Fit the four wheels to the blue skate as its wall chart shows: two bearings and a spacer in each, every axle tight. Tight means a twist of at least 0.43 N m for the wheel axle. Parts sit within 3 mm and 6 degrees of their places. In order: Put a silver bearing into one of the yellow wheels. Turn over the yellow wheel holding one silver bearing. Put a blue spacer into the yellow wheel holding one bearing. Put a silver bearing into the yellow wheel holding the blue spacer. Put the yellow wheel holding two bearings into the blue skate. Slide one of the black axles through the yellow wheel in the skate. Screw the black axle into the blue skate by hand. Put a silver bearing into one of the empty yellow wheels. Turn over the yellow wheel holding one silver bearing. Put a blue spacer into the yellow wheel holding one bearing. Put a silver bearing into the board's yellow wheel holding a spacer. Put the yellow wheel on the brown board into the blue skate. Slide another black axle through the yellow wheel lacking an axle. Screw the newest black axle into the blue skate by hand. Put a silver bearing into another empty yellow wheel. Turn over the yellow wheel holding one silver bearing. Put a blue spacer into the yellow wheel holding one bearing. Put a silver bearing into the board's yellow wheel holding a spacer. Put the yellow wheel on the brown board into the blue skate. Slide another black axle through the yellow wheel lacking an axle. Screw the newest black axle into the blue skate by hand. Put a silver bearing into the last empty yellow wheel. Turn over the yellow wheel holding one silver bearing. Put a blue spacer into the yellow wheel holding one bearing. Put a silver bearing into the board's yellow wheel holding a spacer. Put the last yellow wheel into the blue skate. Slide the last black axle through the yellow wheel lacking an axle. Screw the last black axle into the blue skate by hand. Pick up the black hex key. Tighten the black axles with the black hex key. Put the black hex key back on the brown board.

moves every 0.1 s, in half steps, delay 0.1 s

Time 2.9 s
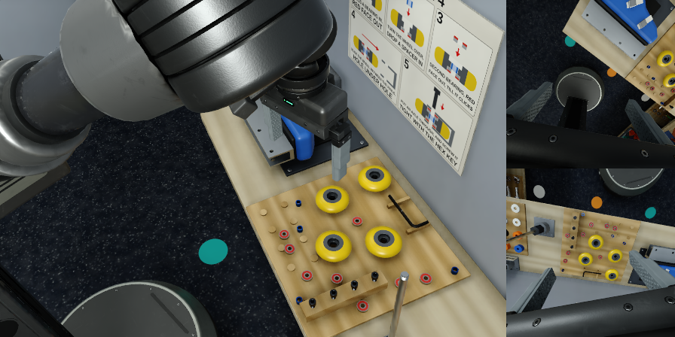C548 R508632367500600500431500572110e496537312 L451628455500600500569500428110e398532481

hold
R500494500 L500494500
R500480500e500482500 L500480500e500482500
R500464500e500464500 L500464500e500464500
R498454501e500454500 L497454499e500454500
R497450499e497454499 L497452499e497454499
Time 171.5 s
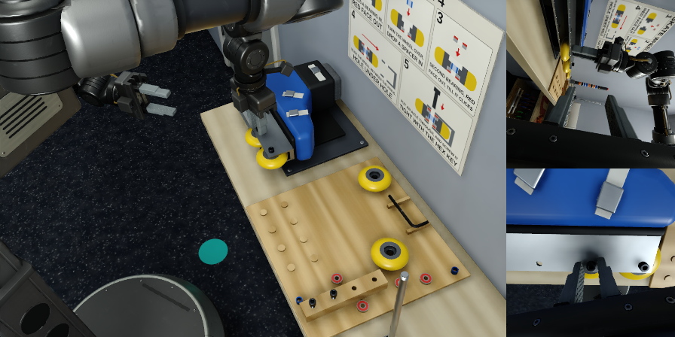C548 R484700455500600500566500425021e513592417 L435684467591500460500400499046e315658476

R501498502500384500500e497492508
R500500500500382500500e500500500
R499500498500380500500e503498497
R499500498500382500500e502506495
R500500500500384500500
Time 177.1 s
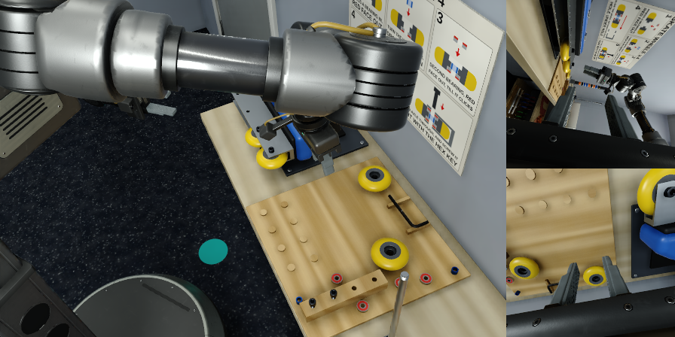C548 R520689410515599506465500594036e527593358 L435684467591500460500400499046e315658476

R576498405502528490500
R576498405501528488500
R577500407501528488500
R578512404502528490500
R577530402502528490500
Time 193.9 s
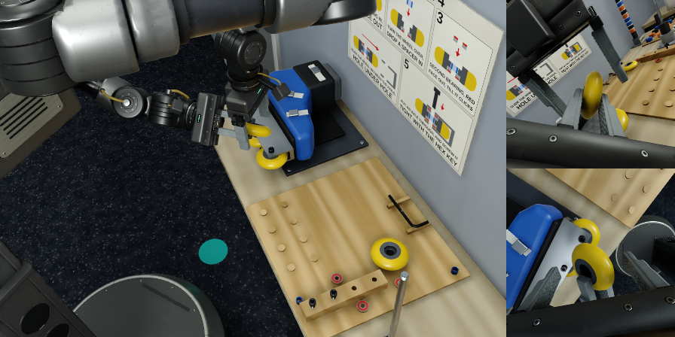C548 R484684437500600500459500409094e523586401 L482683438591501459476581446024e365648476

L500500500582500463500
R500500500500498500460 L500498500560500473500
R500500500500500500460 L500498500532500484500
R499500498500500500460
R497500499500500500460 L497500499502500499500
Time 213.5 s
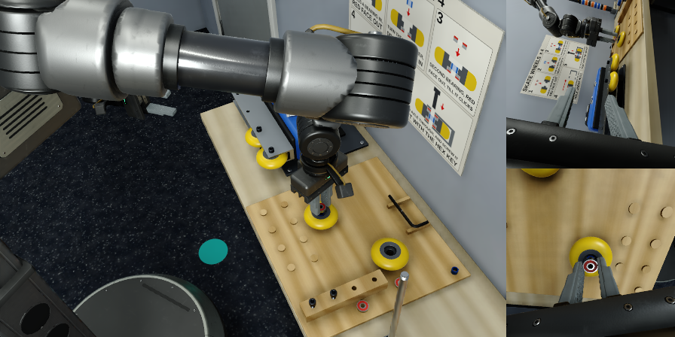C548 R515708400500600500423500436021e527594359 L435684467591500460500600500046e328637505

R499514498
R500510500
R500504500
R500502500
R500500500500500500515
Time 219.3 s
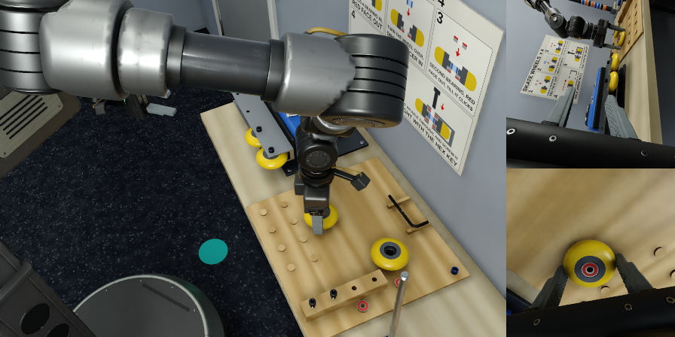C548 R514715400500600500485500401071e526598363 L435684467591500460500600500046e328637505

R471426537500492500500e509462511
R450414564500486500500e510462542
R434428588500482500500e505476579
R427452601498478501500e495496607
R422476605498478501500e486504625
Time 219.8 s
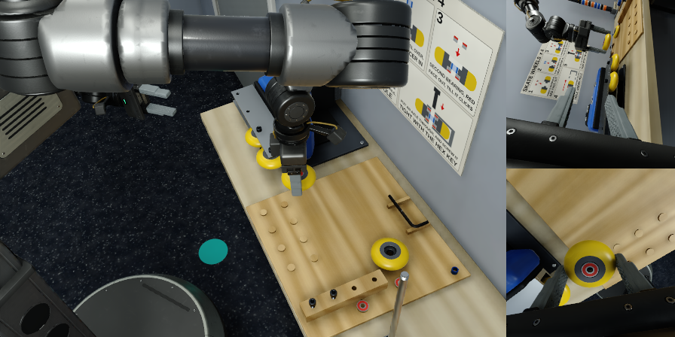C548 R502697416500600501496501400071e528590371 L435684467591500460500600500046e328637505

R419492604500478500500e473512630
R421498603500478500500e462514626
R421500603500478500500e453514621
R420500601500478500500e445512617
R420500601502478499500e438508611
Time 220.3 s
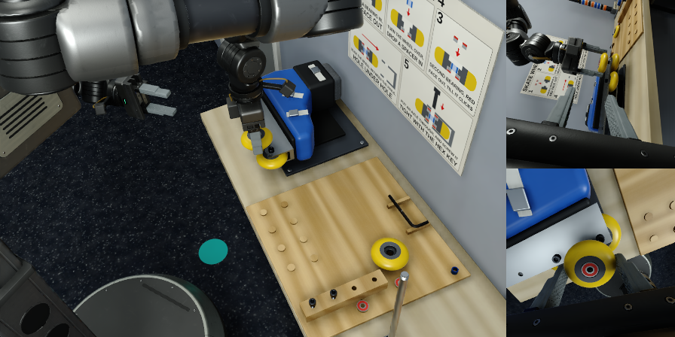C548 R481695444500600500517500401071e519593405 L435684467591500460500600500046e328637505

R426502599502478499500
R431508592500480500500
R448528569501484502500
R465548544503490501500
R483548521502494499500
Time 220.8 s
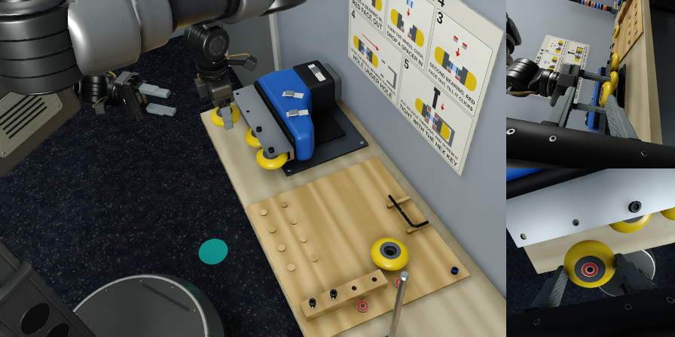C548 R463700467500600500534500406071e501597430 L434684467591500460500600500046e328637505

R496536506
R502518499
R501506497
hold
hold
R508500503
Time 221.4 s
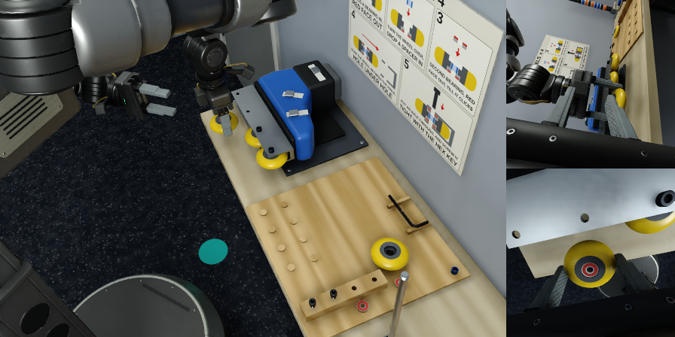C548 R461706469500600500536500407071e497603432 L435684467591500460500600500046e328637505

R518500505
R526498508
R532498512
R532500512
R528500509
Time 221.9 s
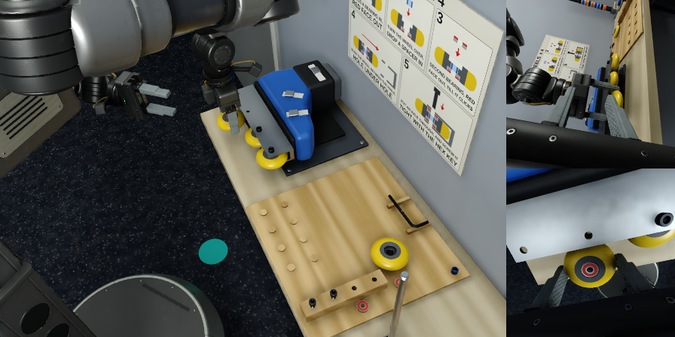C548 R467706470500600500536500407071e498602432 L435684467591500460500600500046e328637505

R520498506
R513498505
hold
R500500500500502500514
R500500500500502500507
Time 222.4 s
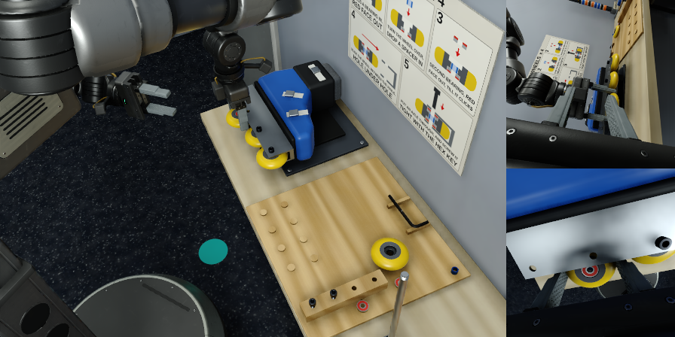C548 R471706472500600500536500407071e499601431 L435684467591500460500600500046e328637505

R500500500500500500500
hold
hold
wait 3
R497500499
R479500492e495498504
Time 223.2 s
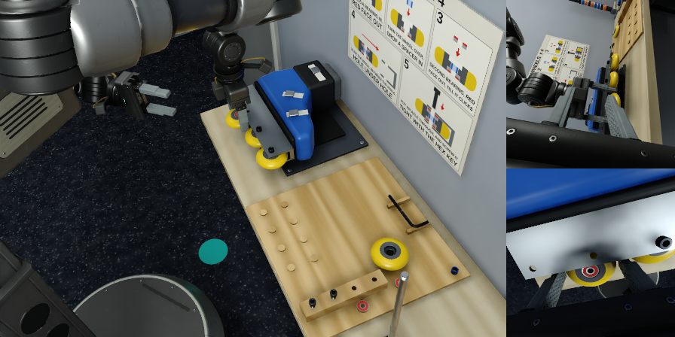C548 R471706472500600500535500406078e499601431 L435684467591500460500600500046e328637505

R460502485e491500509
R455502483
R460502485
R476500491
hold
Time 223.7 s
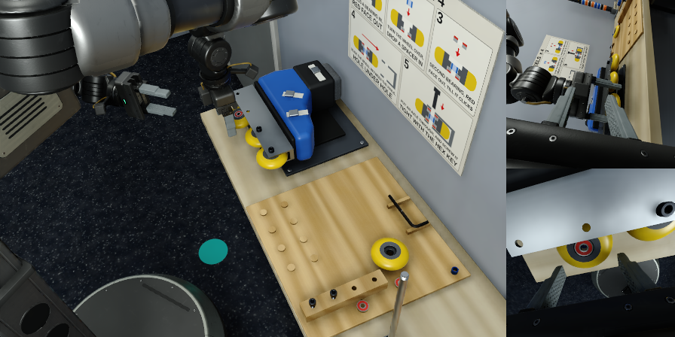C548 R463707469500600500535500406078e497602432 L434684467591500460500600500046e328637505

hold
R500500500500500500468
R500500500
hold
hold
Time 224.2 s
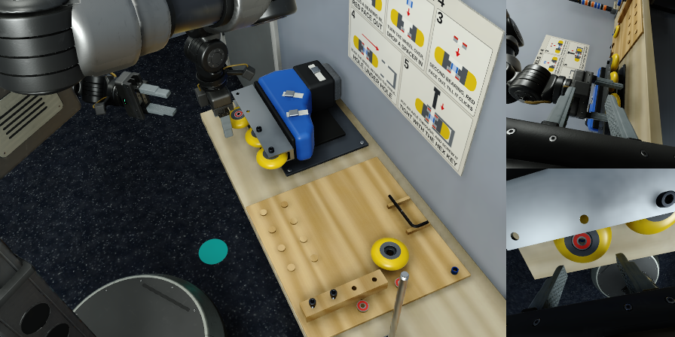C548 R462707469500600500535500406067e496603433 L435684467591500460500600500046e328637505

hold
hold
hold
R506500499
R513500501
R518498501
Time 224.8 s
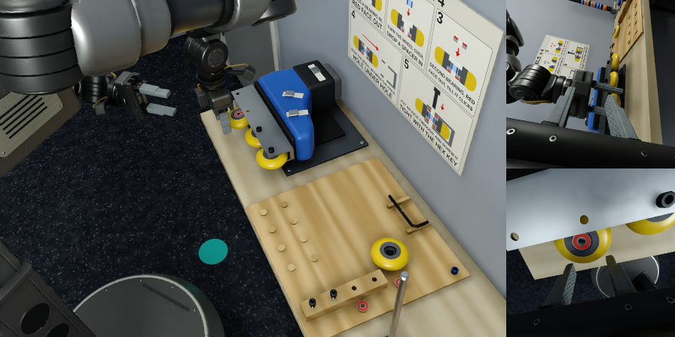C548 R462707469500600500535500406046e497602432 L435684467591500460500600500046e328637505

R522498501
R524500500
R522500499
R515500500
R509500500
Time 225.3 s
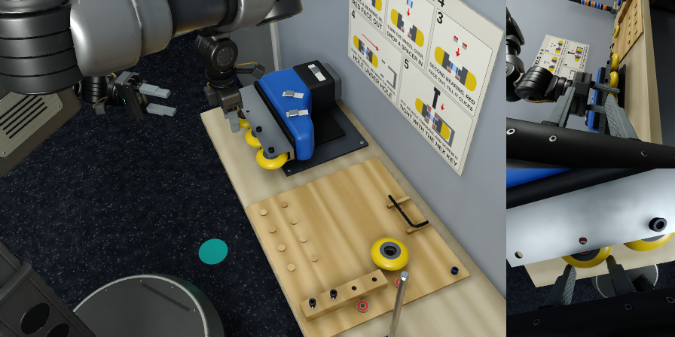C548 R468707469500600500535500406046e499602431 L435684467591500460500600500046e328637505

hold
hold
hold
R491488484
R484478463500500500481
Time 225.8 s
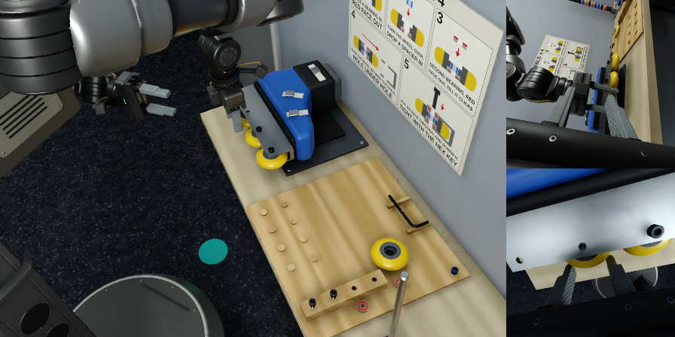C548 R469707469500600500535500406046e500601430 L435684467591500460500600500046e328637505

R492482433500502500500
R509490406500504500500
R527496389500504500500
R539500382498506501500e559494412
R541502381e556492405
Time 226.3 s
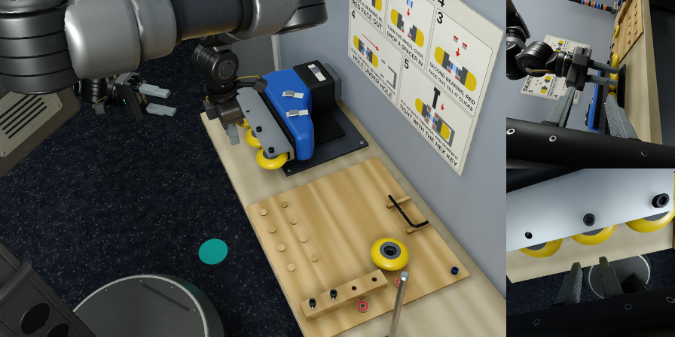C548 R470703449501600501533500406027e510600418 L434684467591500459500600500046e328637505

R540500384500504500500e552494396
R541500381500506500500e547494385
R543500380e541490376
R542500383500504500500e532486374
R541502381500504500500e524482367
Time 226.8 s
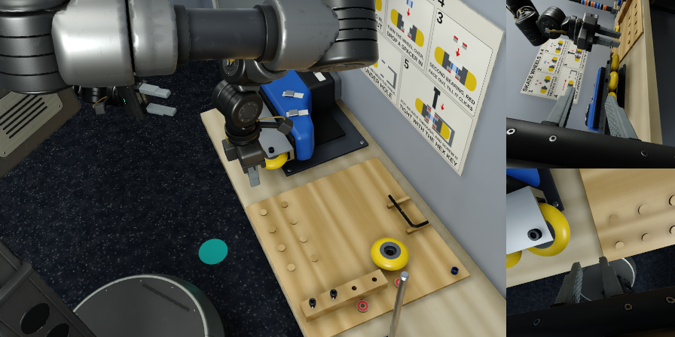C548 R481703417500600500529500404027e524598388 L435684467591500460500600500046e328637505

R543500380500506500500
R542500383
R542500383498504501500e487476348
R542500383500506500500e477468355
R543500380500506500500e472456373
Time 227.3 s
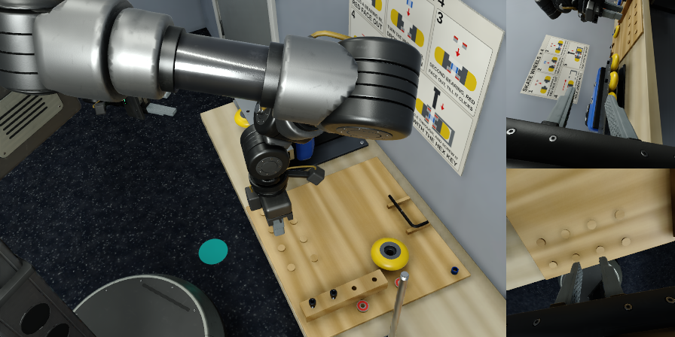C548 R493703384500600500525500403027e526592349 L435684467591500460500600500046e328637505

R542500383500504500500
R541498390500504500500
R535498401500504500500
R527500427500504500500
R517500455
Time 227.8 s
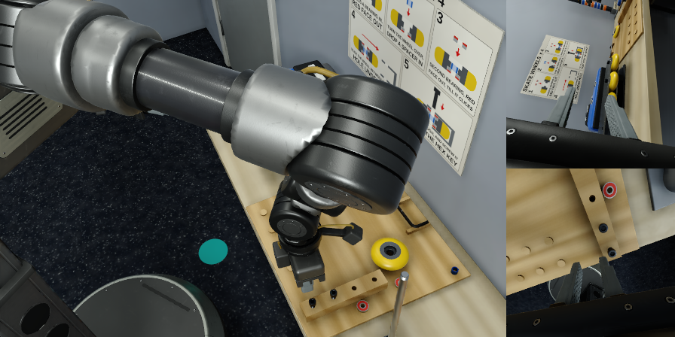C548 R504703354500600500520500402027e518581321 L435684467591500460500600500046e328637505

R507500482
R502500495
hold
hold
R498506501
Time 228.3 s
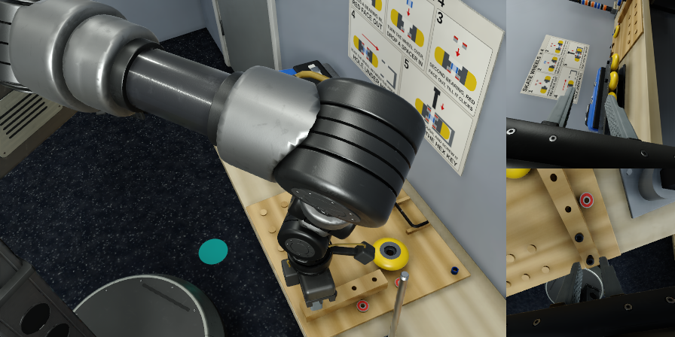C548 R507703348500600500519500402027e516579318 L435684467591500460500600500046e328637505

R496514502
R496520500
R499522498
R500518500
R500510500
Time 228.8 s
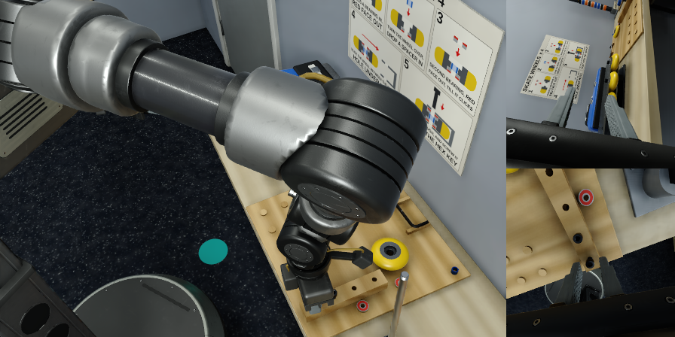C548 R506707348500600500519500402027e517581321 L435684467591500460500600500046e328637505

R500504500
hold
hold
R500500500500500500473
hold
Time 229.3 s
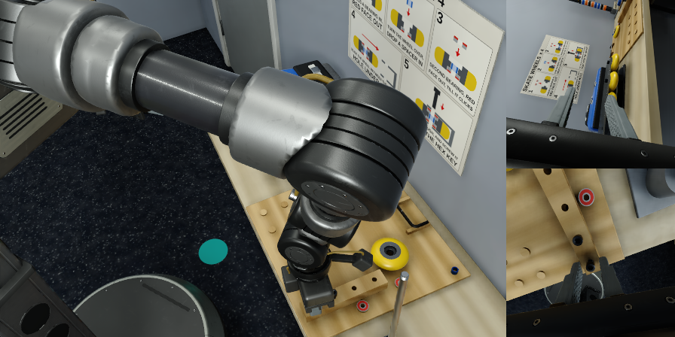C548 R506709348500600500519500402027e518582322 L435684467591500460500600500046e328637505

hold
hold
hold
hold
R498480501
R498458501
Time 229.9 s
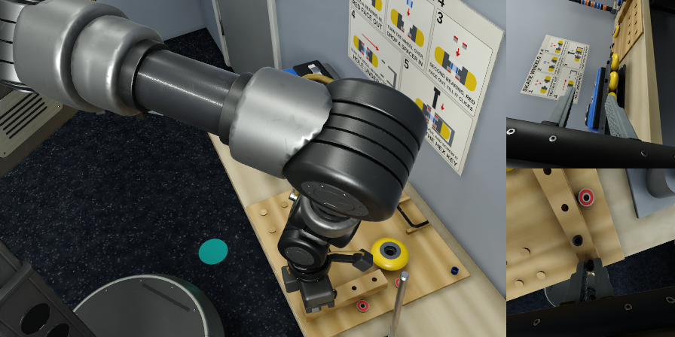C548 R506708348500600500519500402012e518582322 L435684467591500460500600500046e328637505

R499432503502498499500
R497416512500490500500
R491416539500472500500
R486430567500452500500
R481456594498434501500
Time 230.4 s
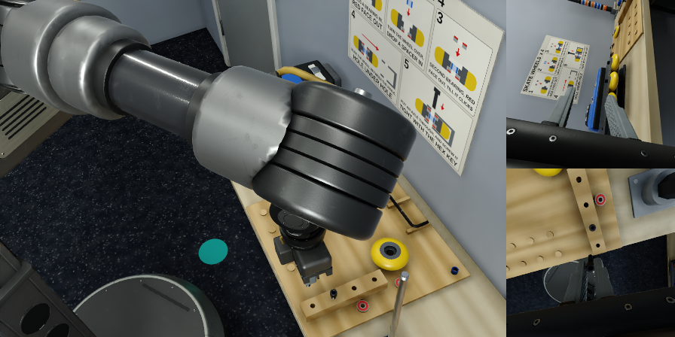C548 R505689354500600501534501406012e512573312 L434684467591500460500600500046e328637505

R477480611498420501500
R475494616498416501500
R474498619500414500500
R472500618500416500500
R472500618500416500500e534538636
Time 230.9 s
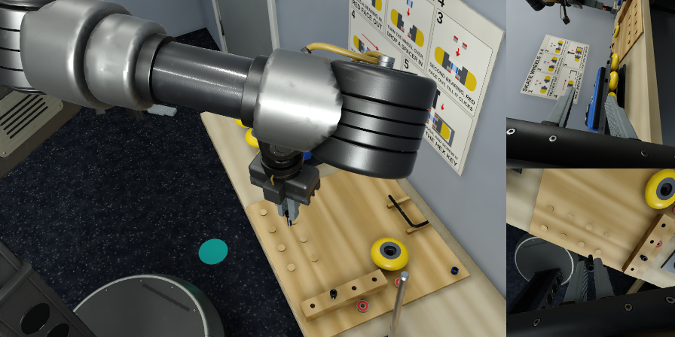C548 R498684384500600500589500455012e523584333 L435684467591500460500600500046e328637505

R473500617500416500500
R473500617500416500500
R473500615500416500500
R473498615500416500500e494508630
R473498615502416499500e486490631
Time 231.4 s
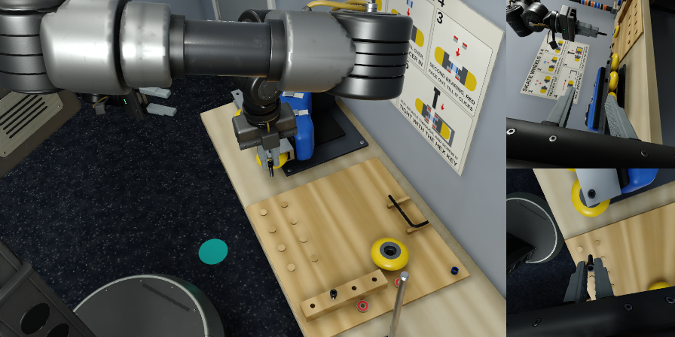C548 R491685415500600499594500533012e528592370 L435684467591500460500600500046e328637505

R475498616502416499500e477486626
R474500614500418500500e473492611
R473500617500416500500
R474500614500416500500
R475498612500416500500
